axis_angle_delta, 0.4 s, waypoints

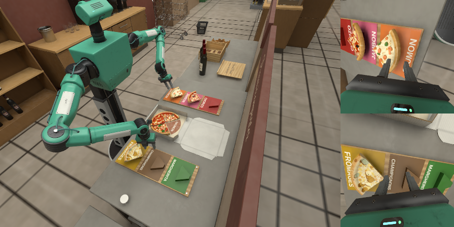R 511 -300 111, 8 5 -100, 94 34 9, 49. L 346 341 85, 42 -1 -91, -91 1 -42, 37. Base. Camera 916 -741 984, -34 62 -71, 90 43 -5

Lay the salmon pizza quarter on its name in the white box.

right position: -0.6 -7.8 -0.1; rotation: -0.01 -0.03 -1.00 38.5; gripper: 5.7
left position: 1.7 -0.4 -2.4; rotation: 0.28 0.09 0.96 0.8; gripper: 3.4
base: 0.1 0.0 0.0
